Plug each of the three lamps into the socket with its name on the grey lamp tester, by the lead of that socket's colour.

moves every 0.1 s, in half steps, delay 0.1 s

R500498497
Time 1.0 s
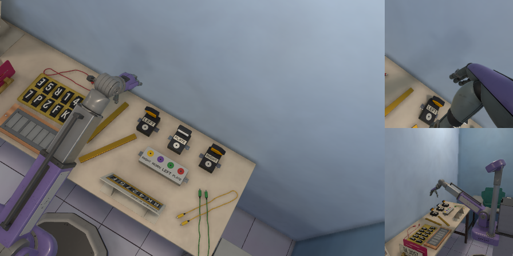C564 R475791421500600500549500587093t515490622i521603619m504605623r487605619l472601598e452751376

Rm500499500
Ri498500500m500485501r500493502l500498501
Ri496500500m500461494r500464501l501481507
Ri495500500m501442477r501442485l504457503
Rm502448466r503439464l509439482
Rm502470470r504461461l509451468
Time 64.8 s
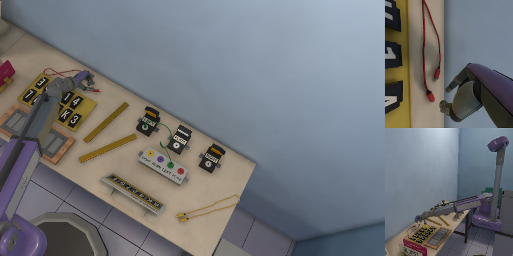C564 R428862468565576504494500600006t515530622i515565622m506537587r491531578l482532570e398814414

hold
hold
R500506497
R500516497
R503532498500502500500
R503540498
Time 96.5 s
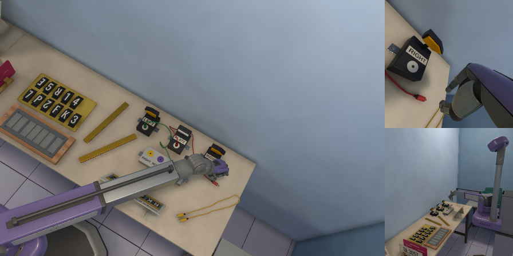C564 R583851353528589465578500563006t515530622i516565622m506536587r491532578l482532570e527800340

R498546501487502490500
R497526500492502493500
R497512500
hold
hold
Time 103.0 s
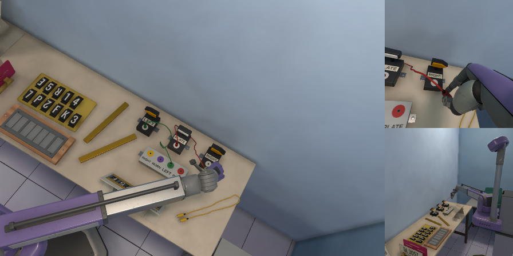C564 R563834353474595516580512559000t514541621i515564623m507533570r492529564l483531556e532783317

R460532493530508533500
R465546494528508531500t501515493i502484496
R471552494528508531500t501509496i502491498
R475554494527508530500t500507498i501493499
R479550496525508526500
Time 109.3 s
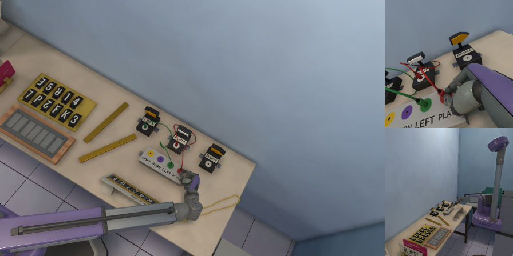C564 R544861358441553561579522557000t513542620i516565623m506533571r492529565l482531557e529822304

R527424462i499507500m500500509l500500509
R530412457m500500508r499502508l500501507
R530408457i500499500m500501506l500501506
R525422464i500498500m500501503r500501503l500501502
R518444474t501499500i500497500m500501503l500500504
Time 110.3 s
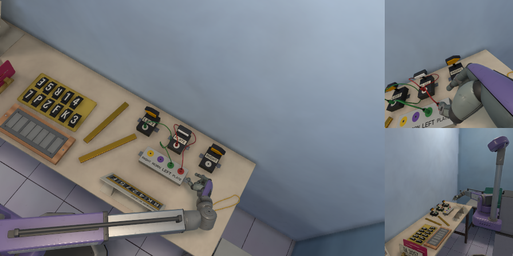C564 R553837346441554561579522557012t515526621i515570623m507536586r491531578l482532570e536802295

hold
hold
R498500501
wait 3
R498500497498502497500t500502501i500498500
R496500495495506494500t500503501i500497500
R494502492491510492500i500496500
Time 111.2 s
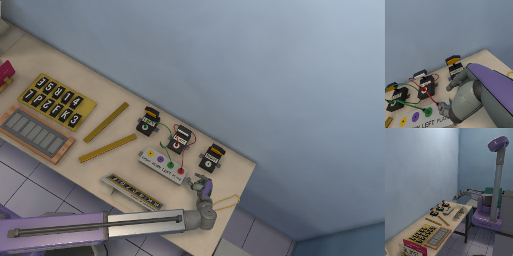C564 R553837346442554561580522557011t515526622i515569623m507536586r491531578l482532570e536802295

R493504488486516488500t500509497i501491498m500500499r500500499
R491506484482522486500t500501500i500499500m500500501r500501500
R490508483478524484500r499500500
R490508483475526484500r499500500
R491506482475526486500r500499500
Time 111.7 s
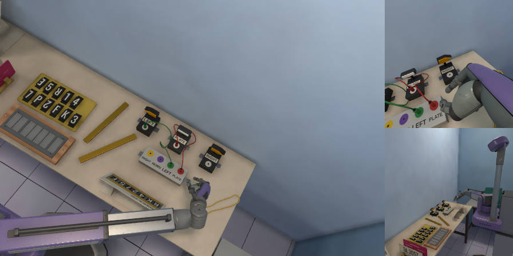C564 R552840343459568560590519540005t515530622i515565623m507536587r491532578l482532570e522797296

R490504480475526486500
R490504480473526488500
R490504480472526489500r500500499
R491502482473526490500
R491502482472526493500
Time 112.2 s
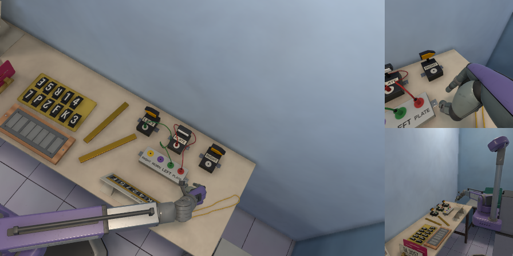C564 R550841338477583552597516517006t515529622i515566623m507536587r491531578l482532570e511793300

R492502483472526493500
R494502482471528494500
R492504483470528497500
R493504480470528500500
R494504482470528500500
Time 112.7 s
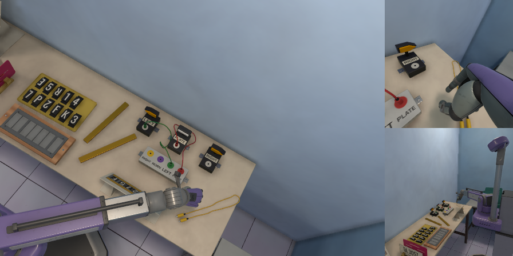C564 R549843333492594532599513489007t515529622i515566623m507536587r491531578l482532570e501789310

R494504482470528503500
R494506482470528503500
R495506484471528504500
R497506482470528507500
R497506482472528509500
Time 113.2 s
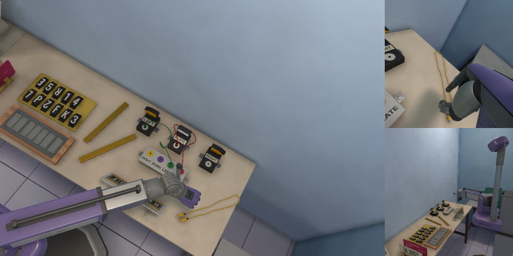C564 R548844328495599513594509466007t515529622i515566623m507536587r491531578l482532570e500789319

R498506481471530512500
R497506482471530512500
R498506481472530513500
R498506481474530515500
R498508481475530516500
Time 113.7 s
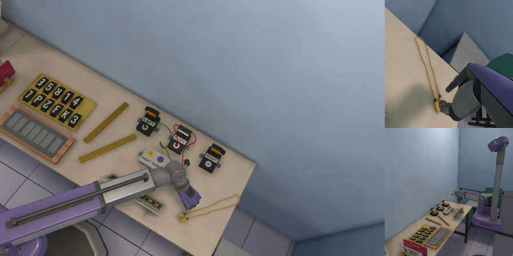C564 R548846322485598490580506440007t515529622i515566623m507536587r491531578l482532570e509791331

R498510484476530518500
R499514486476530518500
R502518489477530520500
R502522489478530521500
R502526489481528522500
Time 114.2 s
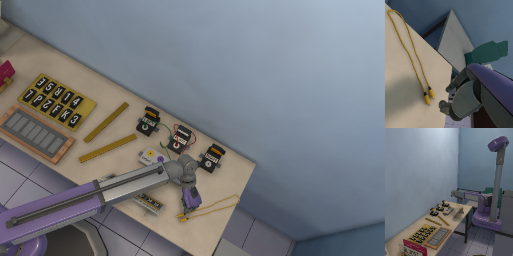C564 R547849318469593478563502423007t515529622i515566623m507536587r491531578l482532570e520796338

R502534486483526520500
R501542484486520515500
R500546483491514512500
R496540485496508505500
R496532488
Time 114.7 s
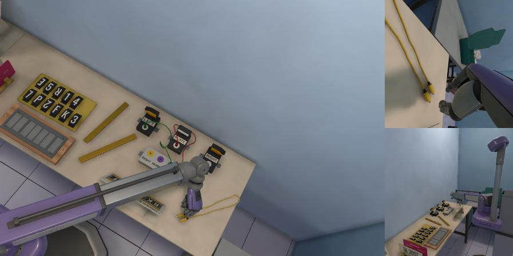C564 R547857315452584474547500412007t515529622i515566623m507536587r491531578l482532570e533808341

R498518494
R499506496
hold
hold
hold
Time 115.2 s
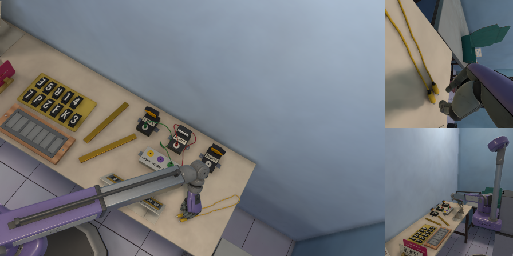C564 R546862313451583475545500411007t515529622i515566623m507536587r491531578l482532570e534812340

R498516504
R498536504
R496546505
R497542502
R496532501
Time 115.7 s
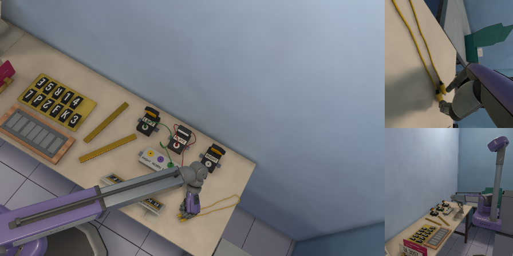C564 R546869314450583475545500411007t515529622i515566623m507536587r491531578l482532570e534817340

R496522501
R497510500
hold
R499502498
hold
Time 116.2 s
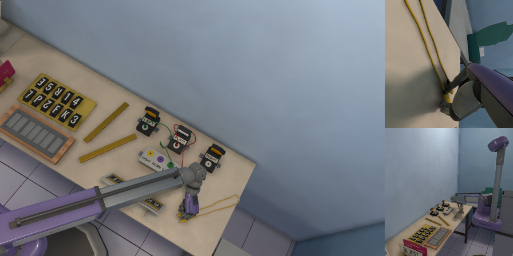C564 R546872314450583475545500411006t514530622i515566623m507536587r491531578l482532570e533821341

hold
R499500496
R502500493
hold
Rt503501500
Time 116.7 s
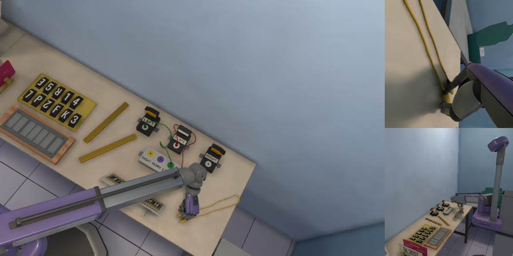C564 R546873314450583475545500411008t513528622i515566623m507536587r491531578l482532570e534821340

hold
hold
Rt502504500i500498500
Rt502507499i501495499
hold
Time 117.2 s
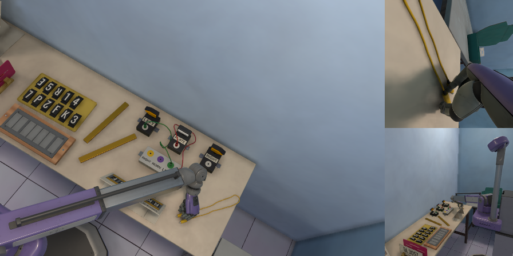C564 R546873314450583475545500411007t513529623i515565623m507536587r491531578l482532570e534821340

Rt501506500
Rt501505500i499502500
Rt502504500i499503501
Rt502506500i499503501
Rt502506500
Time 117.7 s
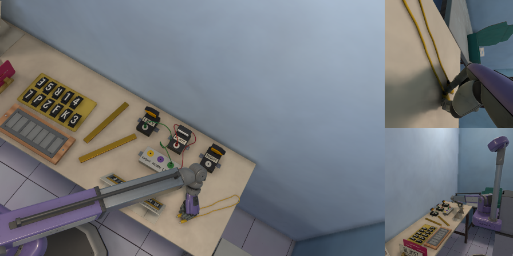C564 R546873314450583475545500411000t513536622i515564623m507536587r491531578l482532570e534821340

Rt502506500i500498500
Rt502507499i501496499
Rt502507499i501495499m500500499
Rt503507497
Rt504515494i501490498m500498496r500499496l501500498
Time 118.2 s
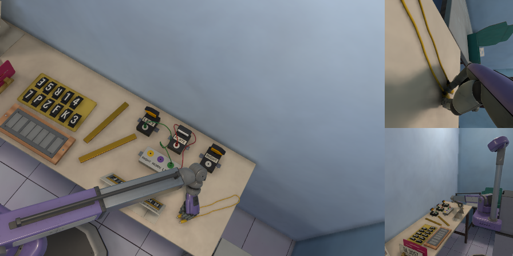C564 R546872314450583475545500411000t513537623i516563622m506537588r491531578l482532570e534821340

Rt505522490i503482496m500498496l502499496
Ri503481495m500498496r500499496
Rt505522490i503481494m500498496r500499496l502500496
Rm500498496r500499496l501500496
Rm500498496r500499496l501499496
Rm500498496r500499496l501499496
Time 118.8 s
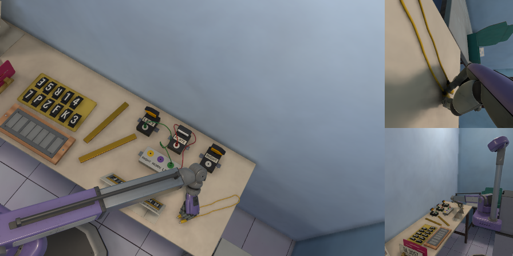C564 R546873314450583475545500411000t513539622i516562622m506536583r491529572l483531563e534821340

Rm500498496r500499496l501500496
R499496498
R499490498m500499496r500499496
R499472498t505519492i502484495m500499496r500500496l500500498
R499448498502498496500t504513495i501490497m500499496r500500496
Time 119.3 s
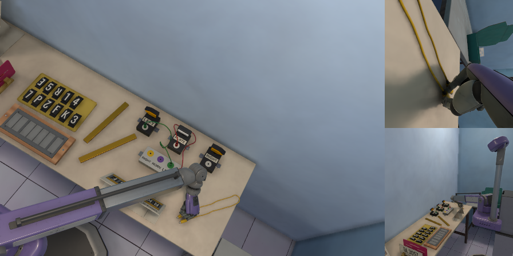C564 R546872314451583475545500411000t513539622i516562622m506535580r492528568l484531558e534821340

R498422497506498491500t503511496i500492498m500499496
R495406496510498483500m501499496r500500497
R496412498510498480500t502511496m501499496
R496432498508498481500m500499496
R496460498506498488500i502489498m500499496r500501498
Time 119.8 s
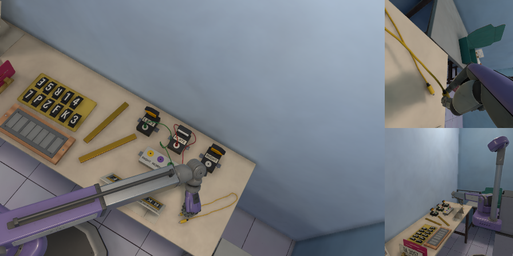C564 R546853313461590479547500412000t514539622i516563622m507534575r492528565l483530556e528803337

R497482500t502510496i502490498m500499496
hold
Ri501491498
hold
R497496500
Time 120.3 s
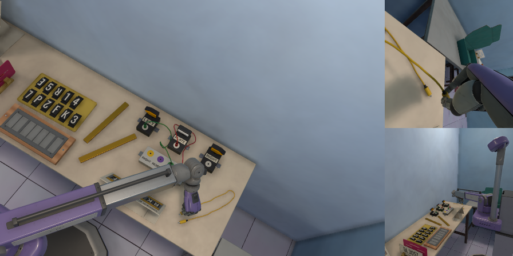C564 R546850314464591481548500412000t514538622i516562622m507533570r492529565l483530556e525798336

R492490506502500496500
R485480514504500489500
R472466526508498481500
R462454539511496474500
R449442551514496469500
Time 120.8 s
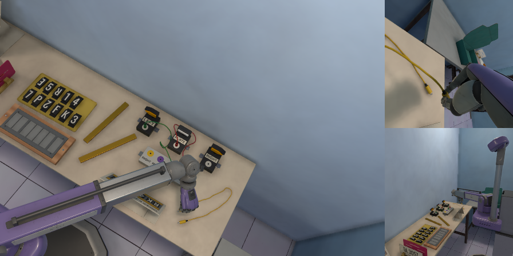C564 R543846317472595484548499412000t514538622i516562622m507533570r492529564l483530556e520795337

R443440558516496465500
R438446564519494463500
R435460569518494461500t502513495i501490497
R430476573519494463500t502515494i502488497
R429488576519494463500t502513495i502489497
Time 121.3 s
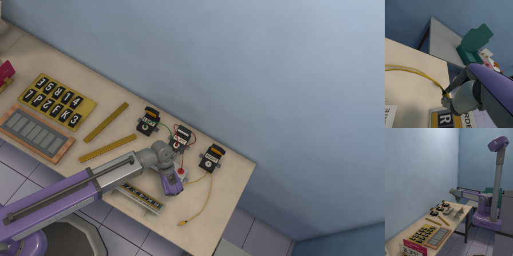C564 R528834335506600498551495414000t514539622i516562622m507533570r492529564l483530556e487782344

R428498577519494463500t502512496i502490498
R428500577519494463500t502513495i501488497
R428506577522492463500t502511496i501490498r500500498
R431512575522492463500t502513495i501487497
R433526571522492463500t503515494i502485496
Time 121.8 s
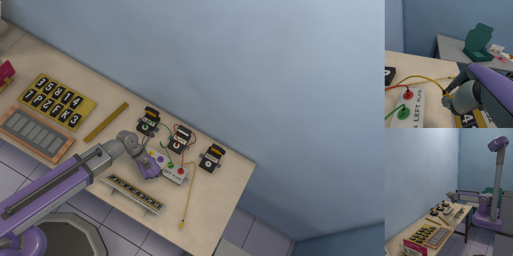C564 R514834353534593514554493416000t514539622i516563622m507533570r492529564l483530556e464786350

R438540567521492464500t503517493i502484496
R441556562521492464500t504519492i503482495
R448566557521492464500t504521491i503480494
R453566548522492469500i503481494
R461558542518492474500
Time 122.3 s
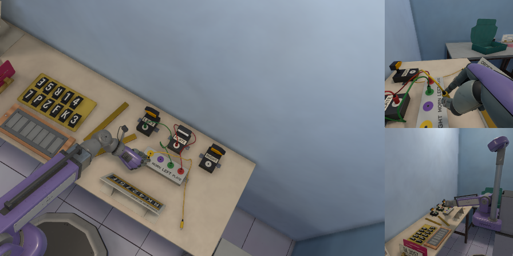C564 R499847371561572533557489419000t514539622i516561622m507533570r492529564l483530556e438807356

R472542529514494482500
R482528519509496488500t503518492i502484495
Rt502512495i501490497
R498504501t502510496i501492498
R500500497500500500500
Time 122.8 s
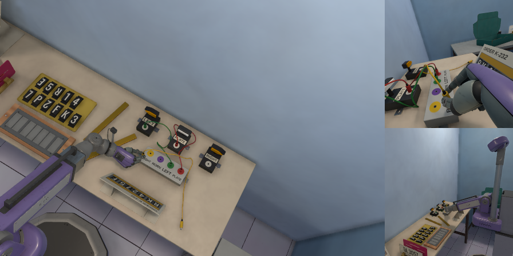C564 R495853376566564539558489420000t513539622i516563622m507533570r492529564l483530556e433816357

Rt502510497
hold
R508500504
R520504513501500502500
R534508525505500504500
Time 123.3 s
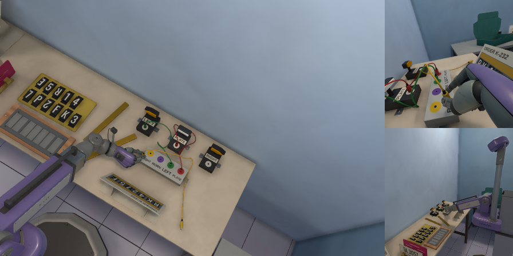C564 R496853376566564539558489420000t514539623i516563622m507533570r492529564l483530556e433816357

R545512533506500505500
R541516531505500504500
R530516523504500502500
R514514509i502489498
R505512504i502490498
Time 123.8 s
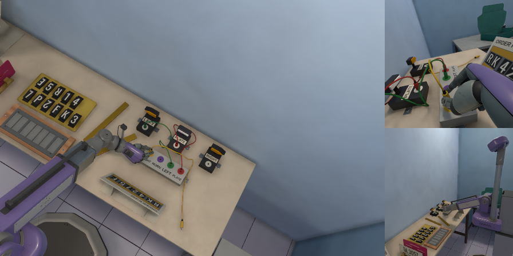C564 R505857383565564541558493419000t514539623i516563622m507533570r492529564l483530556e442819364

R500510500
R499508498i501491498
R498506497
R498506497t501513495i501490498
R496504495t500515494i501488497
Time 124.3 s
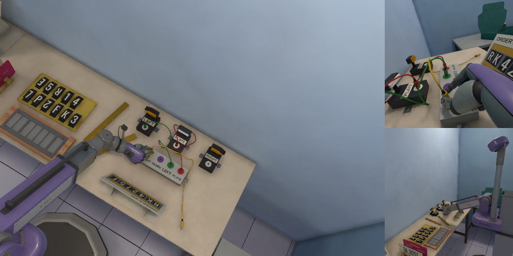C564 R505859383565564542559494419000t515539623i517562622m507533570r492529564l483530556e442821364

R496504495t500517493i501486496
R496504495t500518492i502484495
Rt501520491i503481494
Ri503480494
R502504499t500520491
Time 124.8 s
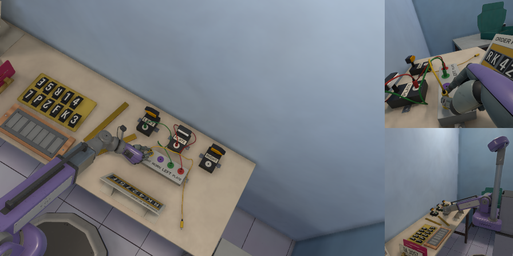C564 R504859382565564542559493419000t515540622i516562622m507533570r492529564l483530556e441821363

hold
R502502499
R502496499
R502490499
R502484499
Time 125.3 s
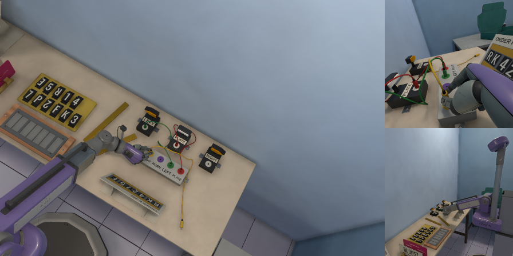C564 R504858382565564542559494419000t514539622i516562622m507533570r492529564l483530556e441820363

R500482497t501514494i502486496
R499488498t502509497i502491498
hold
R500498500
Ri501491498
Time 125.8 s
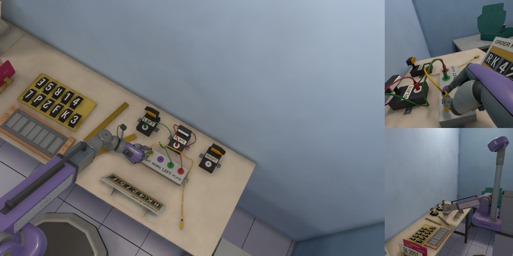C564 R504856382565564542559494419000t513539623i517562622m507533570r492529564l483530556e441818363

hold
hold
hold
R502498496
hold
hold
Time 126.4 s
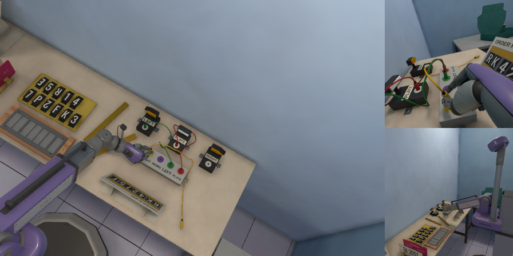C564 R504856382565564542559494419000t513539623i516562622m507533570r492529564l483530556e441818363

R500500500
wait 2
R500498497502500503500
R502498499508500507500
R502498499514500509500
R502500499521500514500t503510497
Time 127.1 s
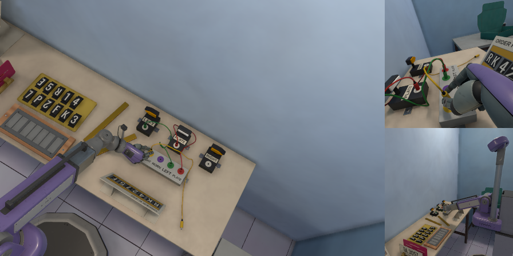C564 R504856382563564543559496419000t513539623i516562622m507533570r492529564l483530556e442817362

R502504499518500514500
R502508499513500510500
R500512500506500505500
R499512498
R500510497
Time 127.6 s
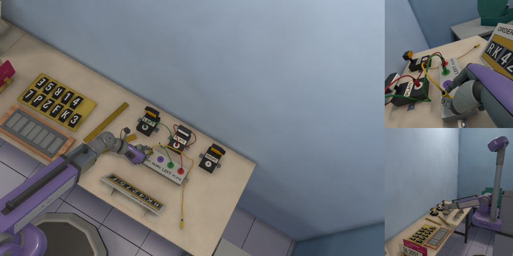C564 R504858383558564551558512419000t513539623i516562622m507533570r492529564l483530556e444815360

R500506497
R499504498
R496504495t501512495i501489497
R496504495t501514494i501487496
R498502497t502516493i502485496
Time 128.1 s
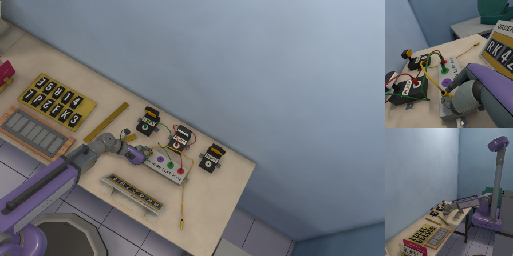C564 R504859382558564551558512419000t514539623i516562622m507533570r492529564l483530556e444817359

Rt502517492i503483495
Rt502519492i503481495
Ri503480494
Rt502519492
R500502500t503520491
